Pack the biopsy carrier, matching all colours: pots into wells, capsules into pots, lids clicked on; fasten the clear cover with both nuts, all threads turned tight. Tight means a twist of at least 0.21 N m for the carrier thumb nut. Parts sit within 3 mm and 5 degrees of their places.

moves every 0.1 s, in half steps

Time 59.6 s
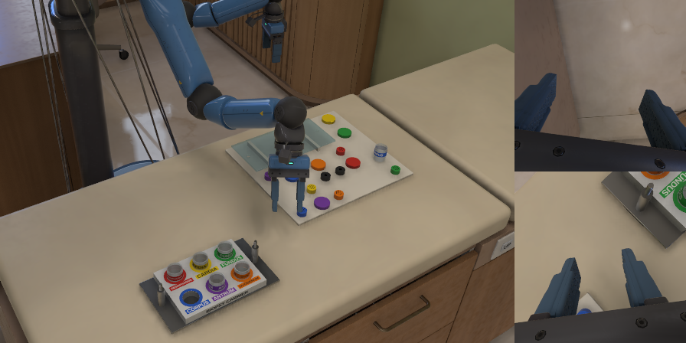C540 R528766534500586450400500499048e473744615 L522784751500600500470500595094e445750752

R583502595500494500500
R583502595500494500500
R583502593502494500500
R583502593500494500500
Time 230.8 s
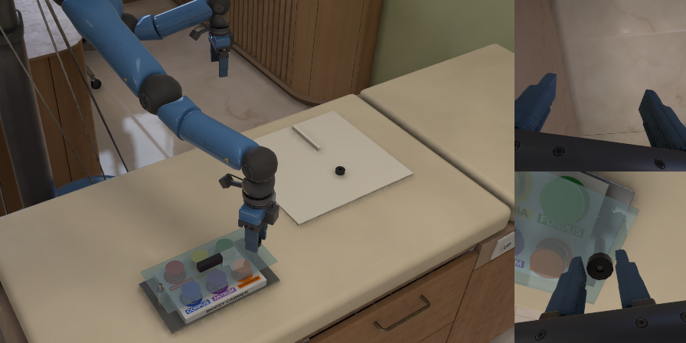C540 R508773510500600500532500595035e450709566 L477784724500600500470500595094e401750725

R500498500500384500500
R500498500500384500500
R500498500500384500500
R500500500500384500500
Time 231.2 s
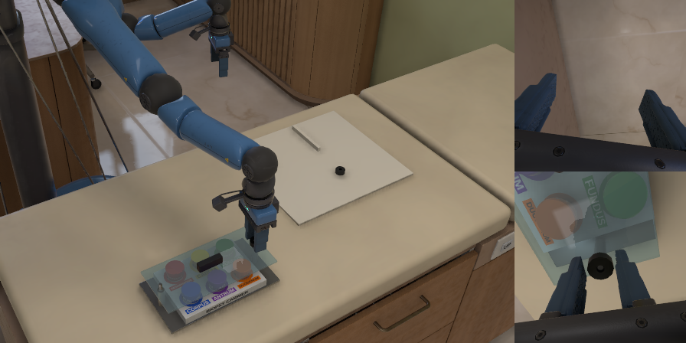C540 R508772510500600500446500584035e450709566 L477784724500600500470500595094e401750725

R500500500500384500500
R500498500500392500482
R500498500500432500500
hold
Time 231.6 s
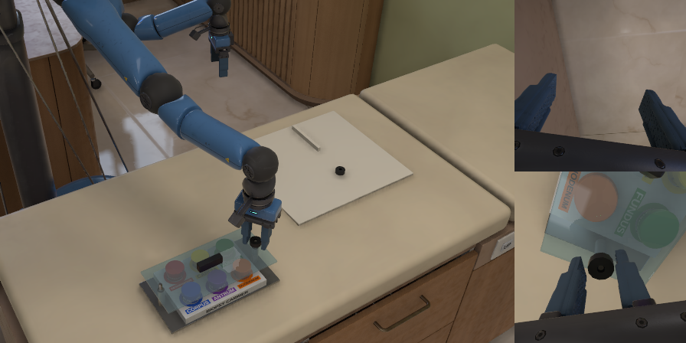C540 R508772510500600500407499536035e451708566 L477784724500600500470500595094e401750725

hold
hold
hold
R500500500500508498500
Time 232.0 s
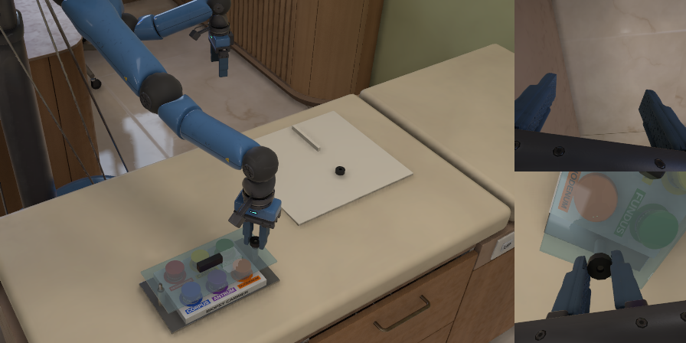C540 R507772510499600500407499537027e451708566 L477784724500600500470500595094e401750725

R500500500498550498500
R500500500498594500500
R500500500500612500500
R500500500500616498500
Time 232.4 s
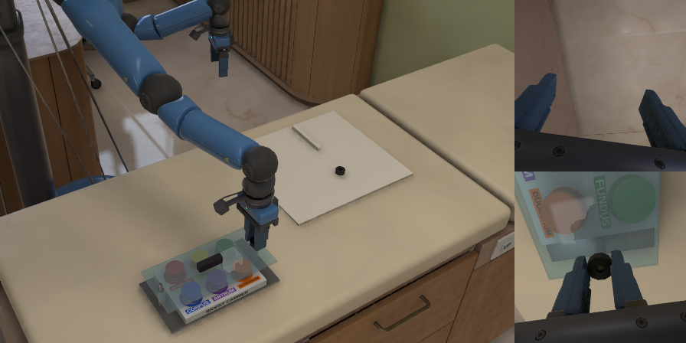C540 R507772510500600500452500588026e450709566 L477784724500600500470500595094e401750725

R500500500500616500500
R500500500500616500500
R500500500500618500500
R500500500500618500500
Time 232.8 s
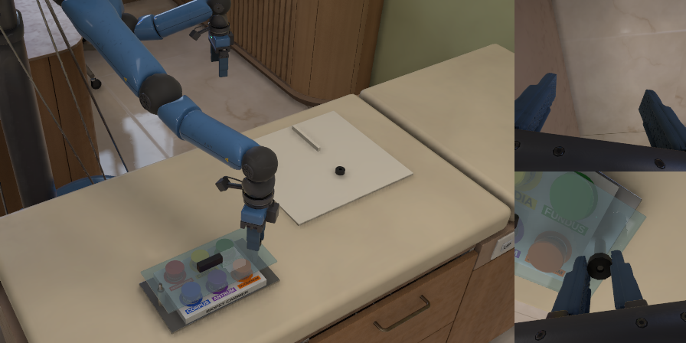C540 R507773510500600500540500592026e450709566 L477784724500600500470500595094e401750725

R500500500500616500500
R500500500500616500500
R500500500500618500500
R500500500500616500500
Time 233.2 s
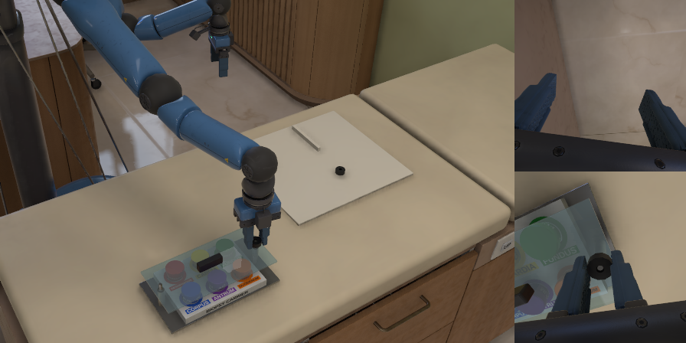C540 R508773510500600500597500526026e450709566 L477784724500600500470500595094e401750725

R500500500500616500500
R500500500500616500500
R500500500500616500500
R500500500500618500500
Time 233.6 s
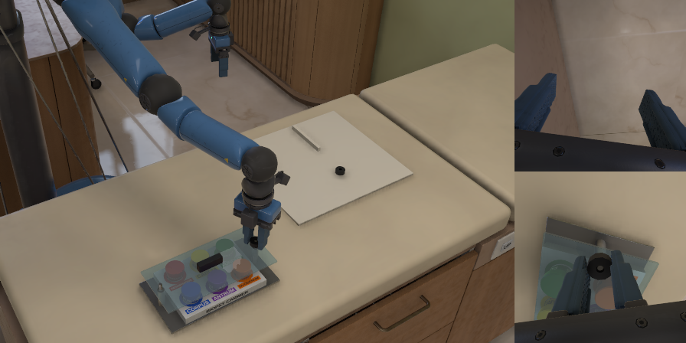C540 R508773510500600500581500441026e450709566 L477784724500600500470500595094e401750725

R500500500500618500500
R500500500500616500500
R500500500500616500500
R500500500500616500500
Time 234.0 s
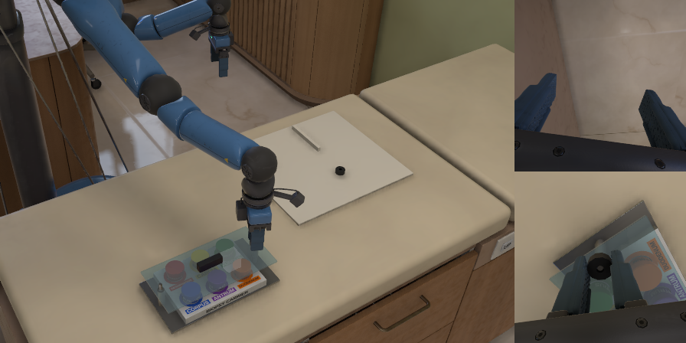C540 R508773510500600500504500400026e450709566 L477784724500600500470500595094e401750725

R500500500500618500500
R500500500500610500500
R500500500500566500500
R500500500500522500500
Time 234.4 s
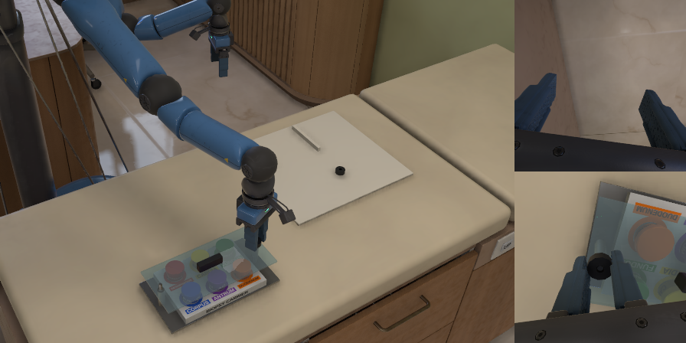C540 R508773510500600500444500417026e450710566 L477784724500600500470500595094e401750725

hold
hold
R500500500500500500510
R500500500500500500509
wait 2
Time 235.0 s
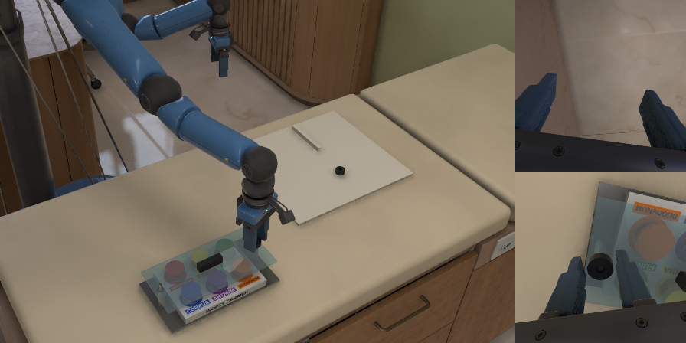C540 R508773510500600500444500417036e450709566 L477784724500600500470500595094e401750725

R500498500500492500500
R500498500500450500500
R498498500500408500500
R498500500500390500500
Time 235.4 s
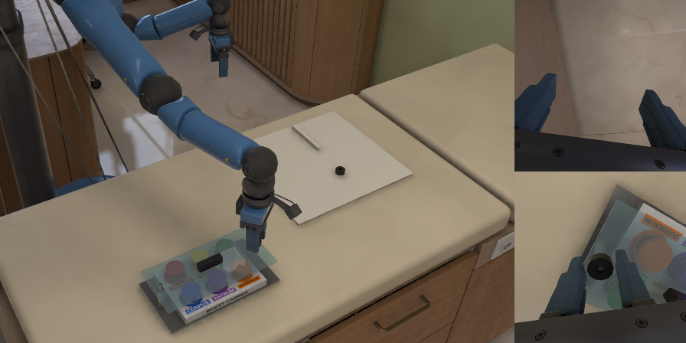C540 R508773510500600500478500403035e450709566 L477784724500600500470500595094e401750725

R500500500500386500500
R500498500500386500500
R500498500500384500500
R500500500500384500500
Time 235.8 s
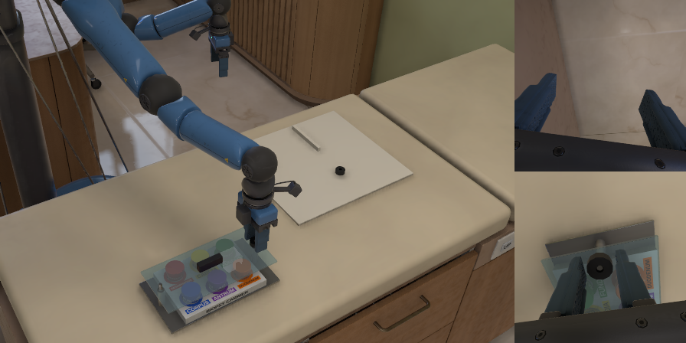C540 R508773510500600500561500421035e450709566 L477784724500600500470500595094e401750725

R500500500500386500500
R500498500500386500500
R500498500500386500500
R498498500500386500500
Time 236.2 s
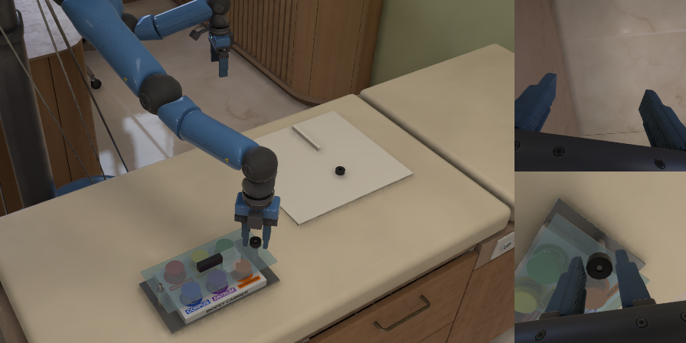C540 R508773510500600500600500497035e450709566 L477784724500600500470500595094e401750725

R498498500500386500500
R500500500500386500500
R500500500500386500500
R500498502500384500500
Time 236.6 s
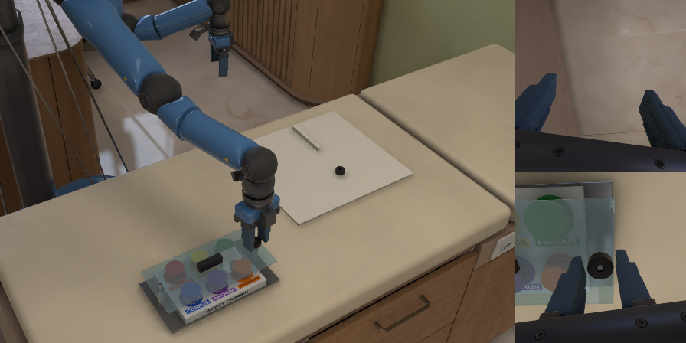C540 R508773510500600500566500575035e450709566 L477784724500600500470500595094e401750725

R500498500500386500500
R500500500500386500500
R498498500500386500500
R498498500500386500500
